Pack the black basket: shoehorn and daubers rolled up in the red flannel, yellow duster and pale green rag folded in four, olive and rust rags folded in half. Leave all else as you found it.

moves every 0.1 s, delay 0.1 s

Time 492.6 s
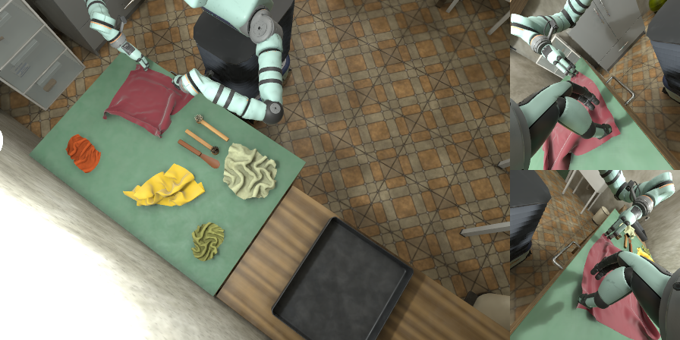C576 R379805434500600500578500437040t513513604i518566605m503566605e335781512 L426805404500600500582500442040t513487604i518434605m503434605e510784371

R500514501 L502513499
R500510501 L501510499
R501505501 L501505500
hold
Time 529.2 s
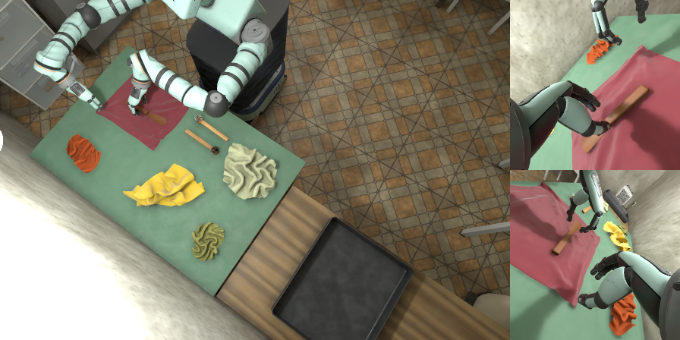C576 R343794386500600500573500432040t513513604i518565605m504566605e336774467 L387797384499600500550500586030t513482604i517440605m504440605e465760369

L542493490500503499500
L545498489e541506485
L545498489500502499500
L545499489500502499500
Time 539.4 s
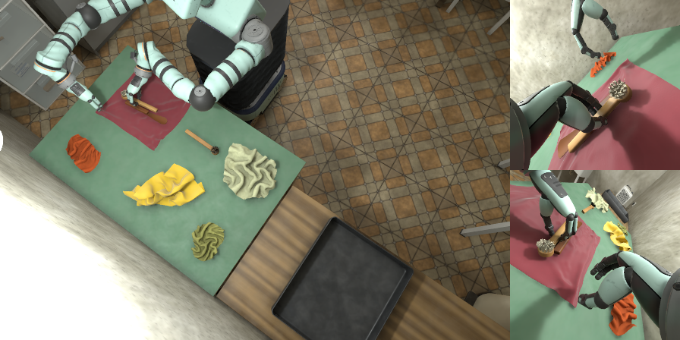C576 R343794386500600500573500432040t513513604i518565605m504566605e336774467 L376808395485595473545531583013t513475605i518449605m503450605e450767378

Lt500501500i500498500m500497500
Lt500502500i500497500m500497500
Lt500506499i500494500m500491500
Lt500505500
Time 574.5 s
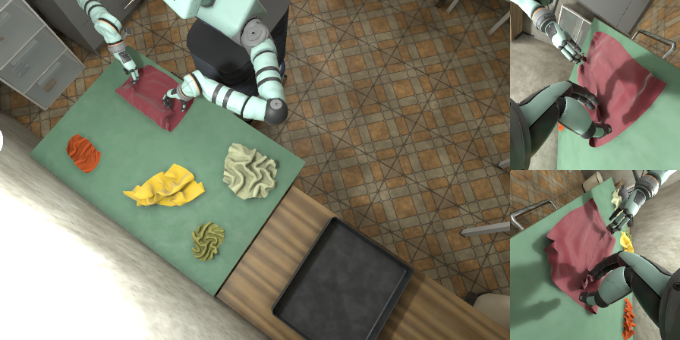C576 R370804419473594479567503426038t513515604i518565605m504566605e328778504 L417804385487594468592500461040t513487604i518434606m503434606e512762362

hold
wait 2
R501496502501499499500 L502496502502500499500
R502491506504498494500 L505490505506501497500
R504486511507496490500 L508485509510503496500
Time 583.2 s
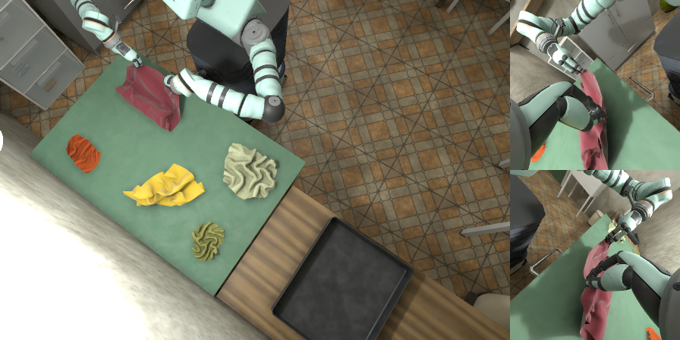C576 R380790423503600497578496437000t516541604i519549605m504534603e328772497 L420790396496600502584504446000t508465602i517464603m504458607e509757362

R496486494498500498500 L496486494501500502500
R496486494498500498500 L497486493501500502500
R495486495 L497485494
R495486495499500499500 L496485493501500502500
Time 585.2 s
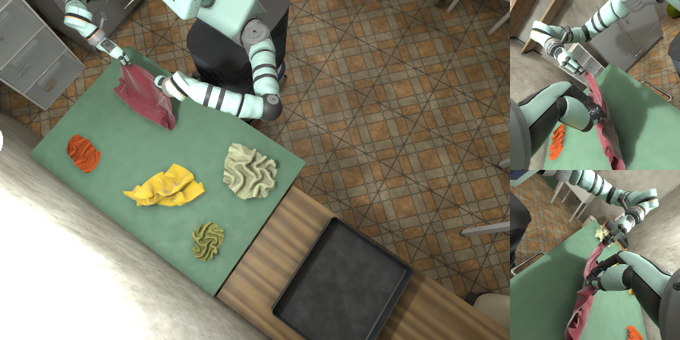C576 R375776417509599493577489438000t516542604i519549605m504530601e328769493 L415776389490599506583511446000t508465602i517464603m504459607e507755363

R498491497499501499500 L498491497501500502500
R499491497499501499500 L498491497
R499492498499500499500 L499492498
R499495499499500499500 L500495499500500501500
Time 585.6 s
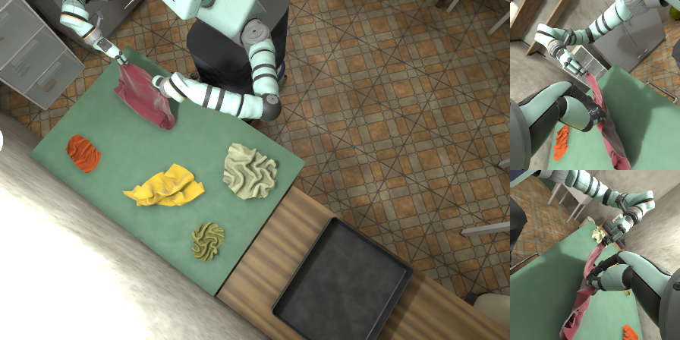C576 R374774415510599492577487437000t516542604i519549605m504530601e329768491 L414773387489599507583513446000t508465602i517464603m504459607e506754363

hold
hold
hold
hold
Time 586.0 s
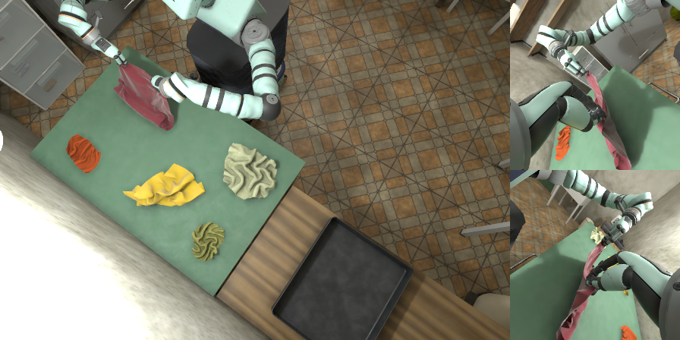C576 R374773415511599491577486437000t516542604i519549605m504530601e329768491 L414773387488599507583514446000t508465602i517464603m504459607e506754363

hold
hold
hold
hold
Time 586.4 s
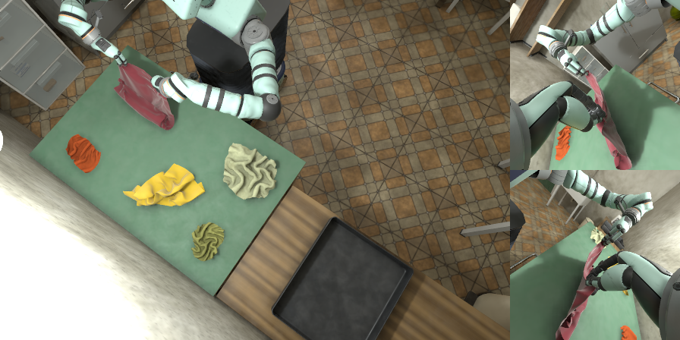C576 R374773415511599491577486437000t516542604i519549605m504530601e329768491 L414773387488599507583514446000t508465602i517464603m504459607e506754363

hold
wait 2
R504504505501500501500 L503504505500500499500
R507510510501500502500 L506510510499500498500
R509513512502500502500 L508513513498500497500e504501500
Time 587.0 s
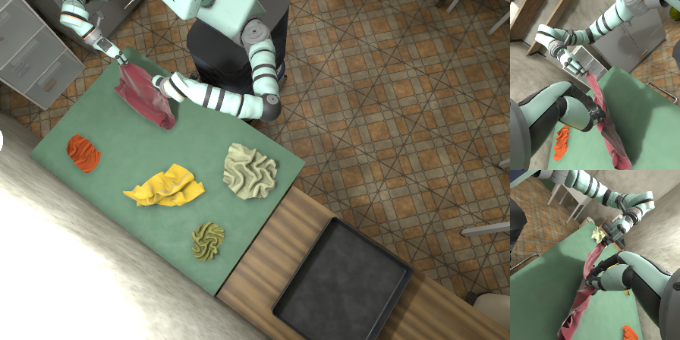C576 R375776417509599492577488437000t516542604i519549605m504530601e328769493 L415775389490599506583512446000t508466602i517464603m504458607e507755363

R509514513502500503500 L509515513498500497500e504499501
R509515512502500503500 L509516513498500498500e505503500
R510515512502499502500 L509516513498500498500
R509516511502500502500 L509516512499500497500
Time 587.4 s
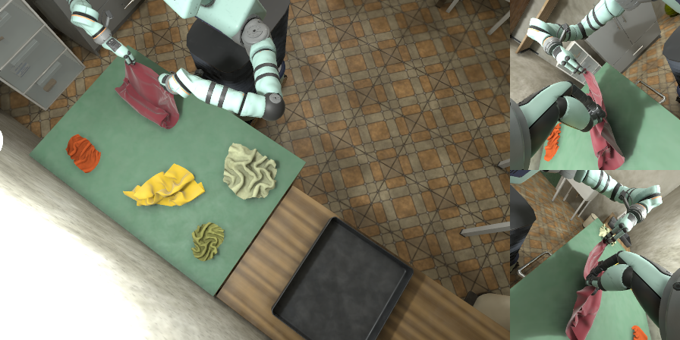C576 R379783422506600495577493437000t516542604i519549605m504530601e328770497 L419783394493600503584507446000t508466602i517464603m504458607e510755363

R508516511502500502500 L508516512499500497500
R508516512502500502500 L508516512499500498500
R509515511 L508516511499500498500
R508512509501500501500 L507513509499500498500
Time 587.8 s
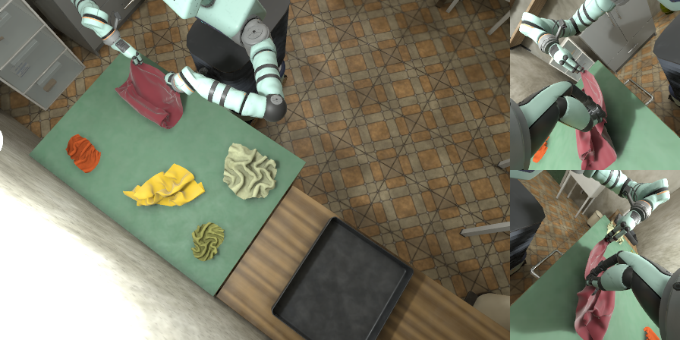C576 R382791427503600497577496437000t516542604i519549605m504530601e328772500 L422791399497600502584504446000t508466602i517464603m504458607e511757363

R505510508501500502500 L505510508t508473485
R503505505501500501500 L503505505499500499500
hold
hold
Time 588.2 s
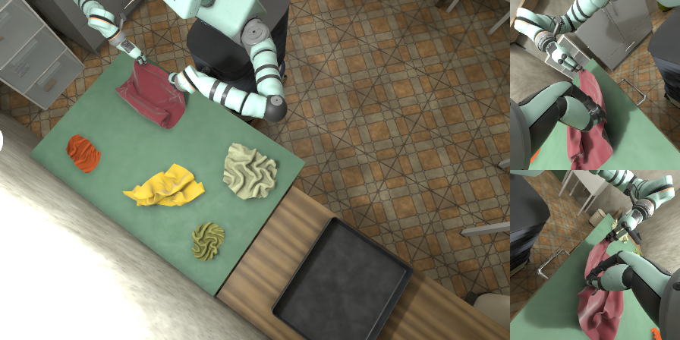C576 R383794429502600499577498437000t516542604i519549605m504530601e328772502 L423794401499600500584501446000t508465602i517465603m504458607e511757363

hold
hold
Li497517489
Li498512492
Lt508477487i499506495
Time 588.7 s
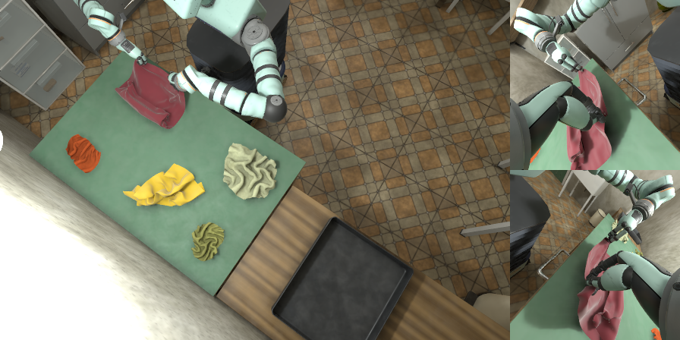C576 R383794429502600499577498437000t516542604i519549605m504530601e328772502 L423794401499600500584501446000t508461601i516475597m503456608e511757363

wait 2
Li499506496
Lt508478488
R498494497 L499495498
R494487492 L495487492501500501500i499508494
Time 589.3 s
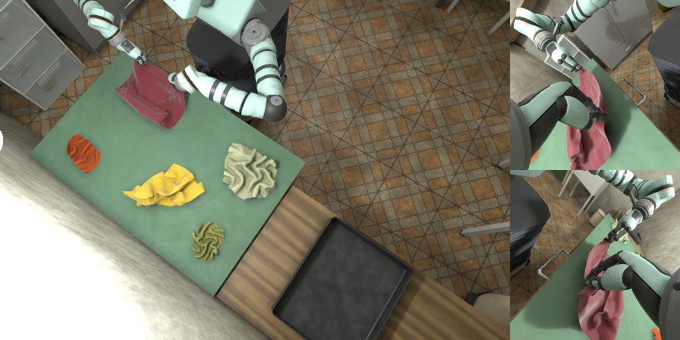C576 R383792427502600499577498437000t516542604i519549605m504530601e328772501 L423793400498600501584502446000t508461601i516473598m503456608e511757363

R492482488499500499500 L491482487501500502500
R491480486 L490480485
R489480485499500499500 L490480484501500502500
R488481484498500499500 L489481484
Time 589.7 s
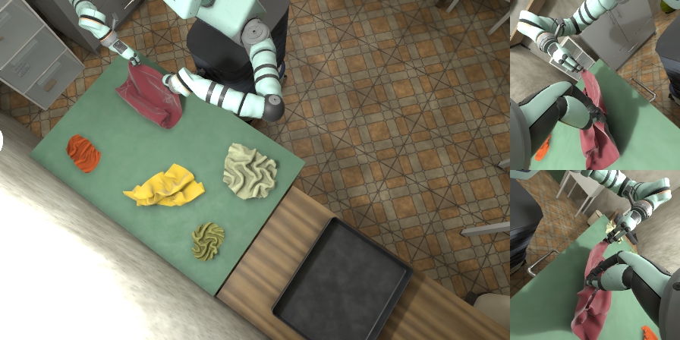C576 R378785422503600498577496437000t516542604i519549605m504530601e328770496 L418785394496600502584504446000t508461601i516474598m503456608e508756363

R488484482499500498500 L488484482501500501500
R486488481500501498500 L487487480501499501500
R485490480499501499500 L486490479502499501500
R486491480499501498500 L486491479502499501500
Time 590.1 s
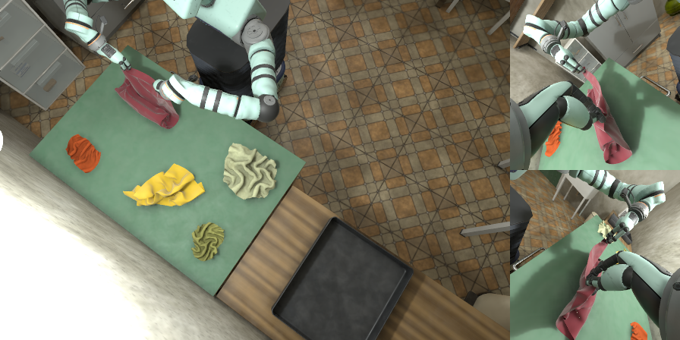C576 R372780413506600497577493436000t516542604i519549605m504530601e329769489 L412780385495600505584507447000t508461601i516474598m503456608e503756362

R486493480500502498500 L486493479502498501500e484501499
R485495480501502499500 L485495479502498500500e484500500
R485499480501502499500 L486499478501498499500
R486502480502502498500 L486502478501498499500
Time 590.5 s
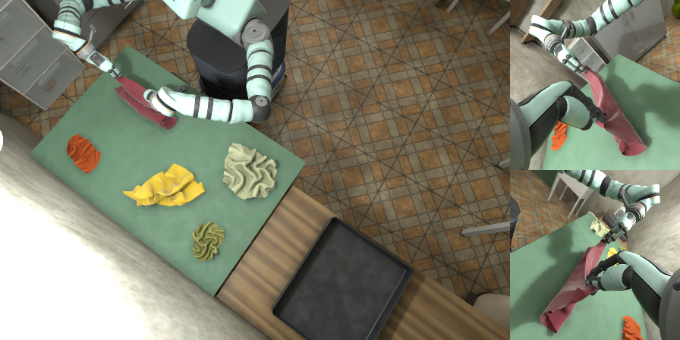C576 R365779403510600499575492435000t516542604i519549605m504530601e331769482 L406778375496600508586508449000t508461601i516474598m503455608e496756362

R486506480503501498500 L486506479502499498500
R486508480503501499500 L486508479503499498500
R487511481503502499500 L486511480502498497500
R488514484503502500500 L488514483502498497500
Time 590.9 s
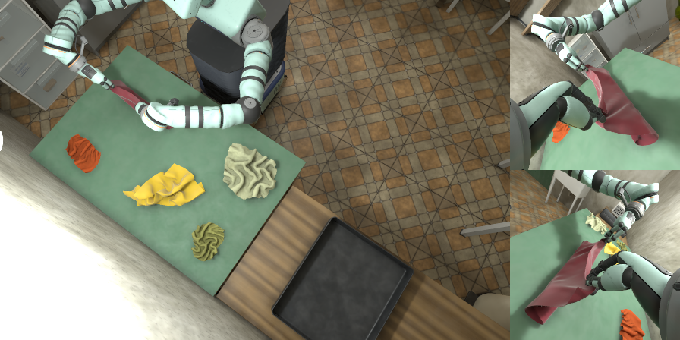C576 R359783394513599504574493433000t516542604i519549605m504530601e334770473 L399783365500599513587507451000t508461601i516474598m503455608e487758362

R489516486503502500500 L490517485502498497500
R490518486503501499500 L490519485501499497500
R492520487503501499500 L491520486501499497500
R493522490503502500500 L492521488501498497500e480517504
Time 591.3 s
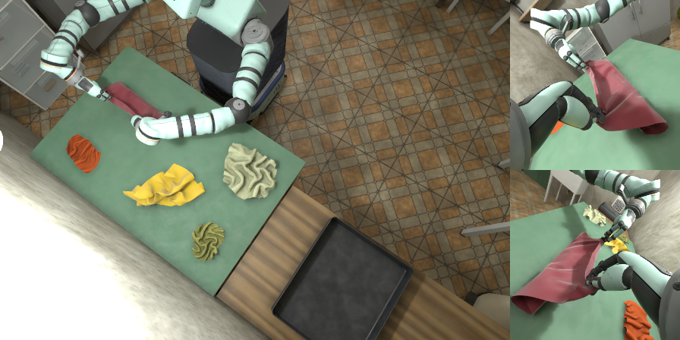C576 R354791388515598509573495431000t516542604i519549605m504530601e337773467 L394791358505599516588504452000t508461601i516474598m503455608e479763363

R495521493503502501500 L494521491501498497500e482519504
R496519495503501501500 L496519494500499498500e484518504
R498516496502501500500 L498516496500499498500e487515504
R499512498502501500500 L499513498500499498500
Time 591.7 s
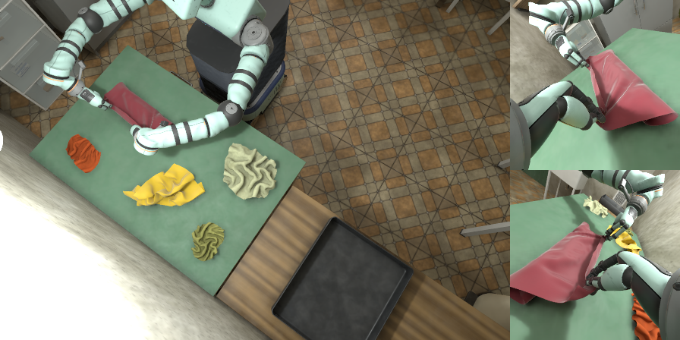C576 R352801385515598513571499430000t516542604i519549605m504530601e339776464 L392800355508598518589501454000t508460601i516474598m503455608e473769365

R499508500 L500508499
R500502500 L501502500
hold
hold
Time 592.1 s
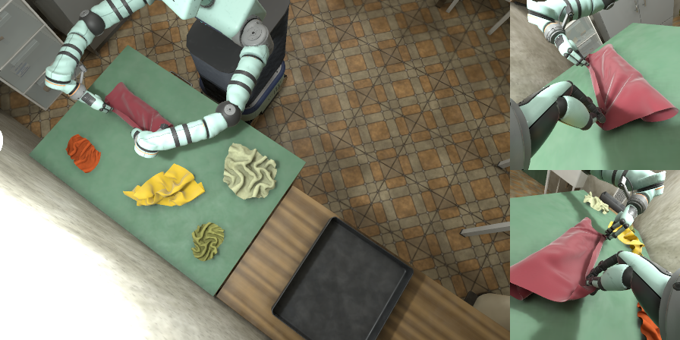C576 R352803385515598515571500429000t516542604i519549605m504530601e339777463 L392803354509598518589500455000t508460601i516474598m503455608e473771365

hold
hold
hold
L501497502
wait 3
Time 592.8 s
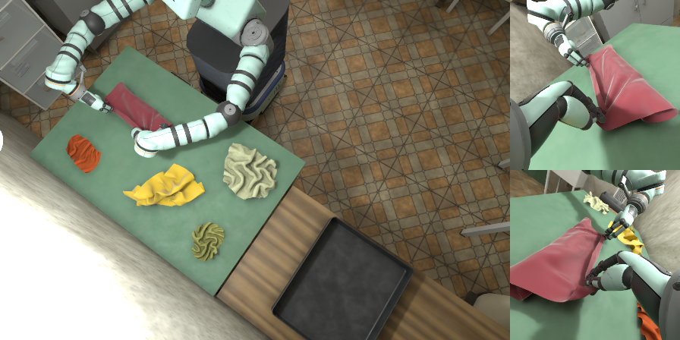C576 R352803385515598515571500429000t516542604i519549605m504530601e339777463 L392803354509598518589500455000t508460601i516474598m503455608e473771365

R499501500 L501501500
R498503498 L501503500
R499505498 L501505501
R500505500 L502505501
R502505502 L503505502
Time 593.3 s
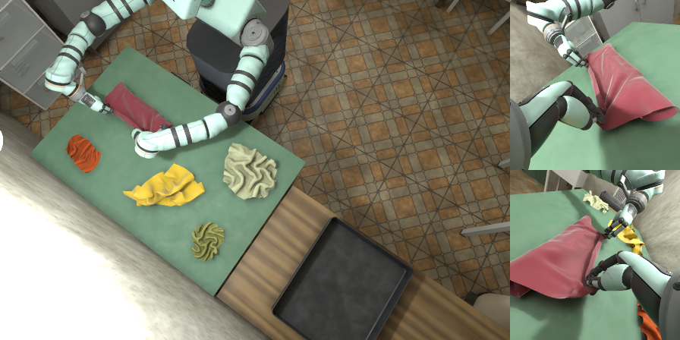C576 R351805384515598515571500429000t516542604i519549605m504530601e340778462 L392805354509598518589500455000t508460601i516474598m503455608e473772365

R503504504 L503505504
R503504505 L503504504
R503504505 L503504504
R502502503
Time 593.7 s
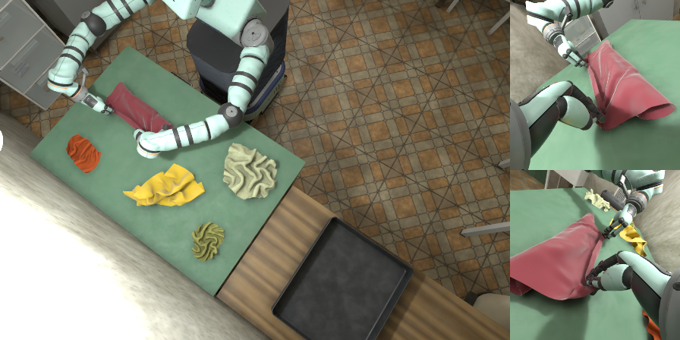C576 R352808385515598514571500429000t516542604i519549605m504530601e339780464 L392808355509598518589500455000t508460601i516474598m503455608e475774364

hold
hold
hold
R501500500t501526484i497480490m500500499 L501500501t507482490i499504497m501516490
R500501499t499507495i498492496m499512503 L500501499t506497498i501489505m500503495
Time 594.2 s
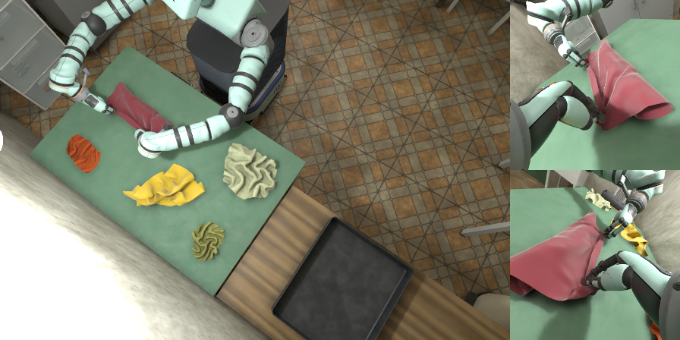C576 R352809385515598514571500429000t516542604i519549605m504530601e339781464 L393808355509598518589500455000t508460601i516474598m503455608e475774364

R498501499t497487501i500506500m499523505 L500501497t504515503i503476507m500489497
R496500499t498480501i499511500m499526505 L500500496t504522505i503468507m500487499
R496499498499500501500t497473501i499512500m500522503 L500500495t504527505i502472506m501486498
R496498497498500502500t498480500i499508500m500515500 L499499495498500501500t503517503i500482502m500491499
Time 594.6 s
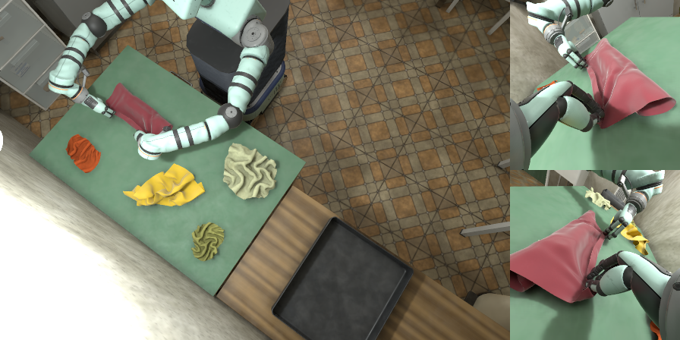C576 R350810384515598514571500429011t514530604i519556605m503552605e340781463 L392809353509598518589500455012t511473603i518451605m503445606e473774365

R496498496498500503500t499491500i499503500m500510500 L499498495497500502500t501505500m500496499
R495498496497500503500t500499500m500504500 L499497494496500502500
R495496497496501504500i500499500m500499500 L499496494495500502500
R495494497495500505500 L499494495494500503500
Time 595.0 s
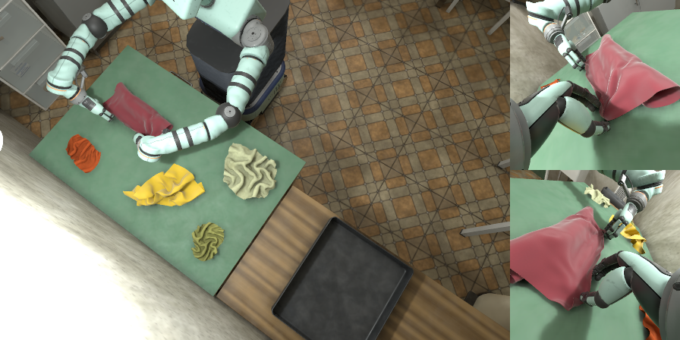C576 R348810382511599511571500429033t513517604i517561605m503563605e340780462 L391809350507599513589500454031t513482604i518440605m503439605e472774365

R497491498495500505500t500502500m500501500 L499491496493500503500m500501500
R499487499495500505500t500507499i500497499m500499500 L500487498494500503500
R500484500495500505500t500500501i500500501 L501484500494499504500
R501484501495500504500t500498500i500501500 L501484501494499504500
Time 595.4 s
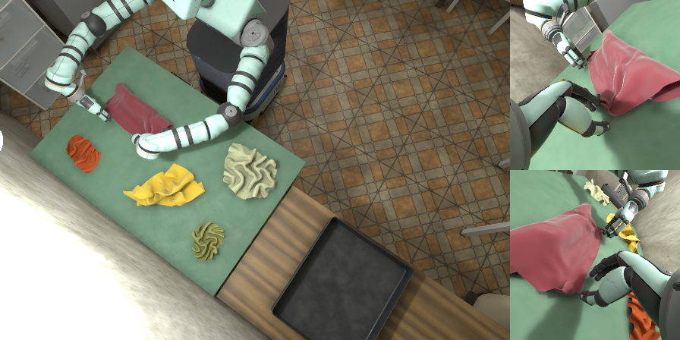C576 R346806380503600503571500429027t513521604i518559605m503562605e339779464 L390805348502600504589500455030t513482604i518439605m503439605e475772364

R501490502497500503500 L501490501
R501496501 L501496501
hold
hold
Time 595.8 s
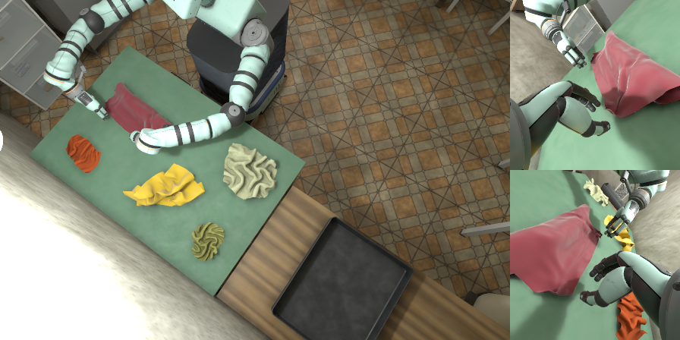C576 R346803380500600500571500429030t512518604i518561605m503561605e338778464 L390802348500600500589500455030t513482604i518439605m503440605e476771364

hold
R498492505500502500500 L500491508499494500500t500503500i500496500m500496500
R494486509500504500500 L498485514499487500500t500509500i500491500m500491500
R493483512500504500500 L498483516500484500500t500514500i500486500m500486500e509488498
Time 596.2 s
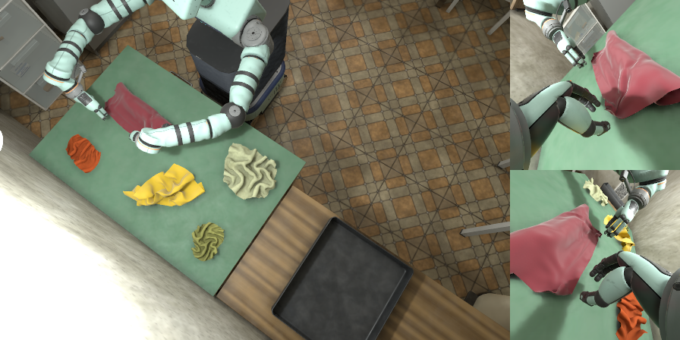C576 R345801381500600500569500428031t512518604i518561605m503561605e337777466 L390800350500600499592500461033t513483604i518437605m503438605e479769363

R493484512500504500500 L497485517501484500500t500514500i500487500m500486500e506487499
R494488510500504500500 L497489516501484501500m500491500
R495491508500504500500 L498492515500484501500
R496493507500503500500 L499494516500484500500
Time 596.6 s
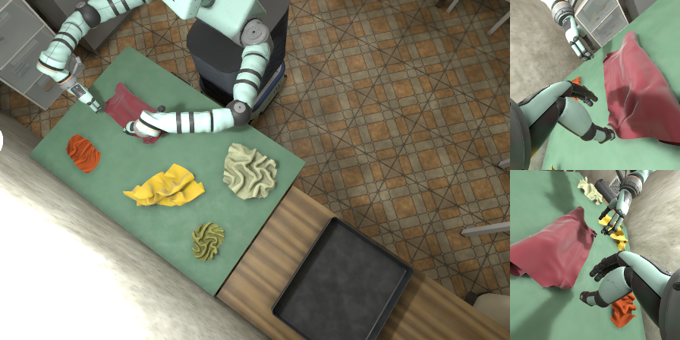C576 R341796386500600500565500424031t512518604i518561605m503561605e335774471 L388795357500600500599500485062t513498604i518423605m503423605e483763362

R496494508500504500500 L499495517500484500500
R497495508500504500500 L498497517500484500500
R497495508500504500500 L498497516500484500500
R496495508500503500500 L499497516500484500500
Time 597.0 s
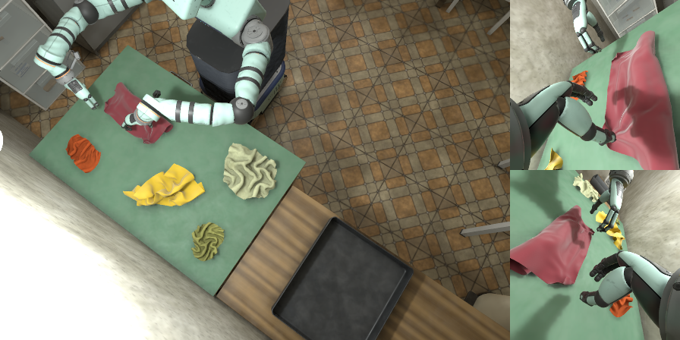C576 R339794389500600500560500420031t512518604i518561605m503561605e333774474 L387794363500600499599500510063t513499604i518423605m503423605e484758363

R496496508500503500500 L499498517501484500500
R496496508500504500500 L499498517501484500500
R497495508500504500500 L498497517500484500500
R497495508500504500500 L498497517500484500500
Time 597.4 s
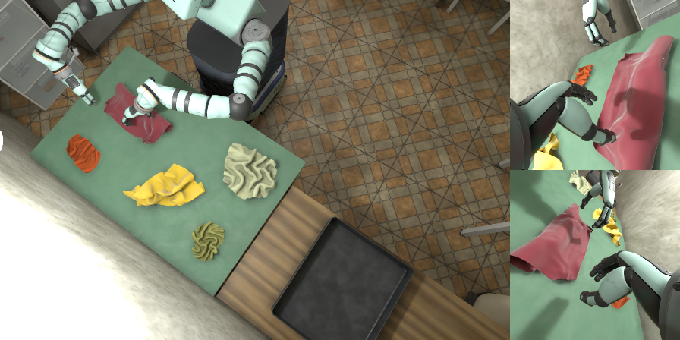C576 R337792392500600500555500417031t512518604i518561605m503561605e332773478 L386794370500600500594500534063t513499604i518423605m503423605e481752365

R497496508500504500500 L499498517500484500500
R496496508500504500500 L499498517500484500500
R497495508500503500500 L499498517500484500500
R497495507500503500500 L499498516500484500500
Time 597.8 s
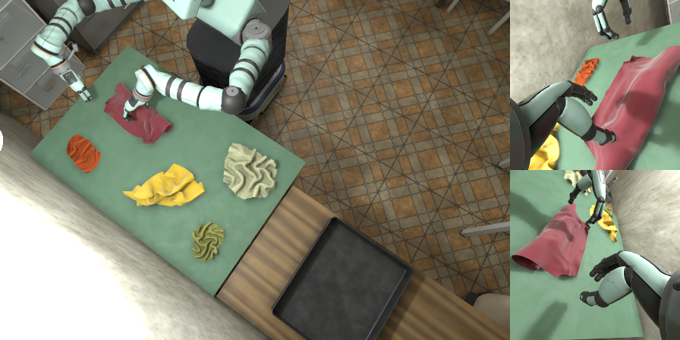C576 R335791395500600500550500414031t512518604i518561605m503561605e330772482 L385794378500600500583500556063t513499604i518423605m503423605e475747368

R497496506500504500500 L499498515500484500500
R497495508500504500500 L499501514500485500500
R496495510500504500500 L499504514500487500500
R496495509500503500500 L500509511500491500500
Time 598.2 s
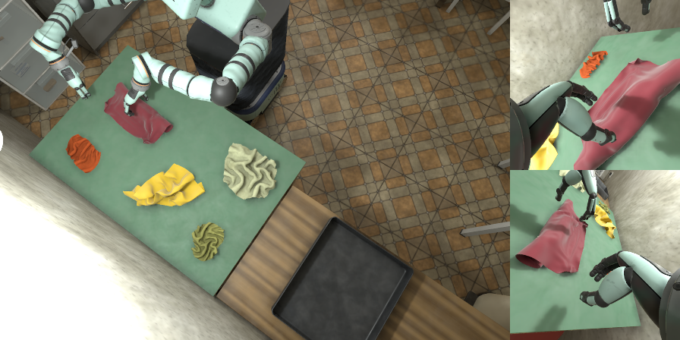C576 R333790398500600499545500411031t512518604i518561605m503561605e329771487 L384795384500600500567500574063t513499604i518423605m503423605e468741373

R497495508500503500500 L501513508500494500500
R499497505 L501509504
hold
hold
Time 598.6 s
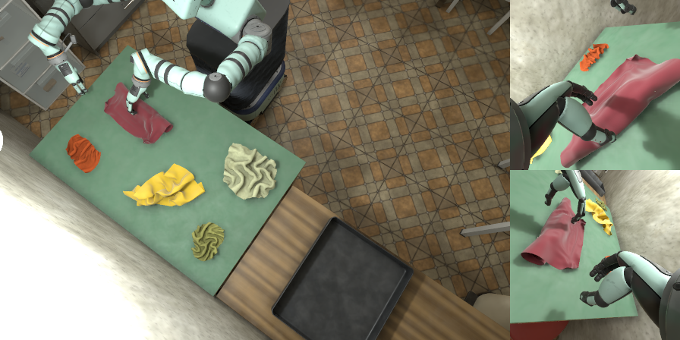C576 R332789401500600499542499409031t512518604i518561605m503561605e329771489 L384799387500600500561500579063t513499604i518423605m503423605e466742374

hold
hold
hold
R502498500
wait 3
L501506500
L501514500
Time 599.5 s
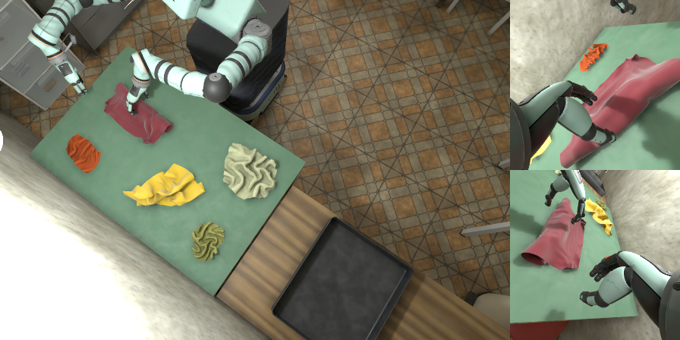C576 R332789401500600500542500409031t512518604i518561605m503561605e329771489 L384799387500600500562500579063t513499604i518423605m503423605e466743374

L501516500500501500500
L501515500
L501513500
L501509500500501501500
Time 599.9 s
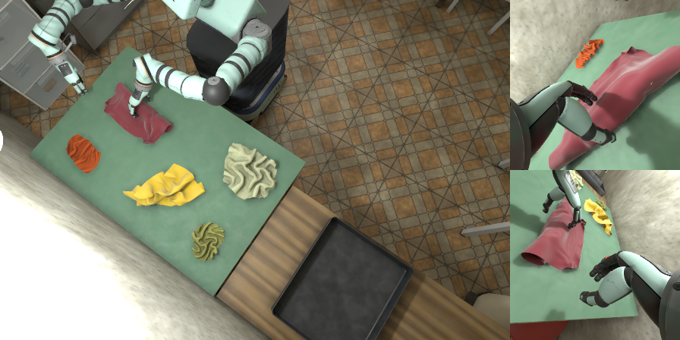C576 R332789401500600500542500409031t512518604i518561605m503561605e329771489 L384807386500600500562500578063t513499604i518423605m503423605e464747373

L501505500
L501501500500500500500
hold
hold
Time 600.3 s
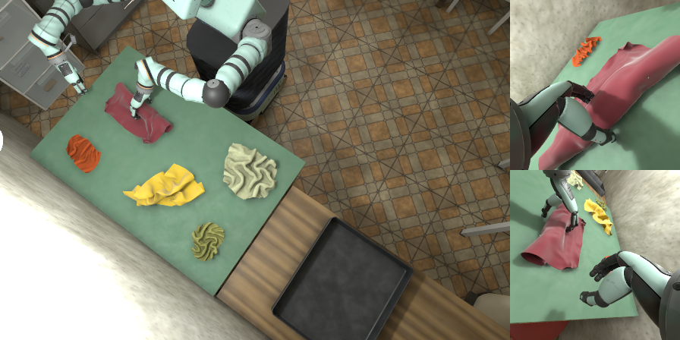C576 R332789401500600500542500409031t512518604i518561605m503561605e329771489 L383809386500600500563500578063t513499604i518423605m503423605e464748372

hold
L502498500
L502498499
hold
hold
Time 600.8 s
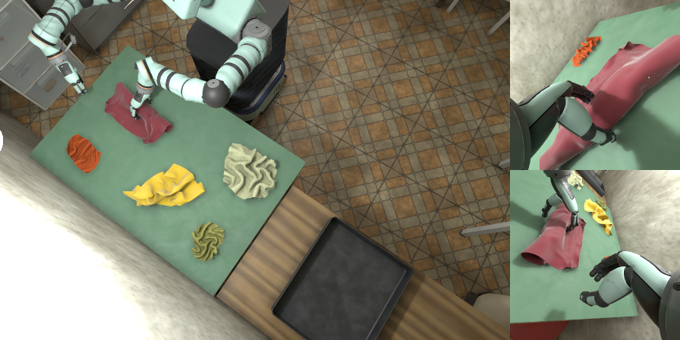C576 R332789401500600500542500409031t512518604i518561605m503561605e329771489 L383809386500600500563500578063t513499604i518423605m503423605e465748372

hold
Lt500493500i500506500m500506500
Lt500487500i500512500m500511500
Lt500487500i500513500m500512500
Lt500488500i500512500m500512500
Lt500499500i500502500m500503500
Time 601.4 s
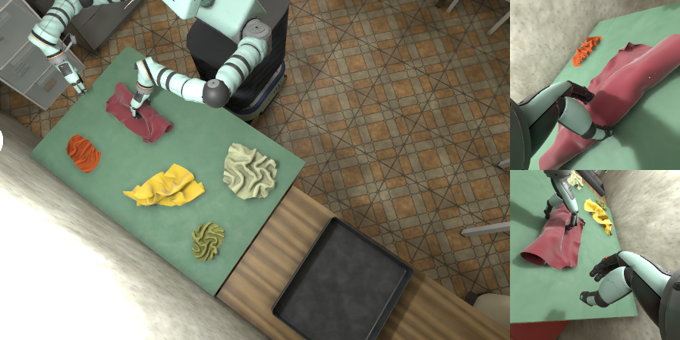C576 R332789401500600500542500409031t512518604i518561605m503561605e329771489 L383809386500600500563500578041t513488604i518434605m503433605e465748372

Lt500496500i500503500m500501500
Lt501491499i500506499m500502499
Lt501490498
Lt501490498i500507499m500503499
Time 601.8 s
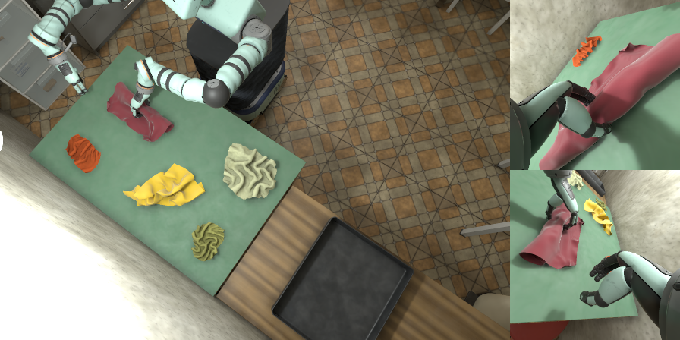C576 R332789401500600500542500409031t512518604i518561605m503561605e329771489 L383809386500600500563500578035t513484604i518437605m503437605e465748372

Li500507499m500503500
Lt500492499
hold
hold
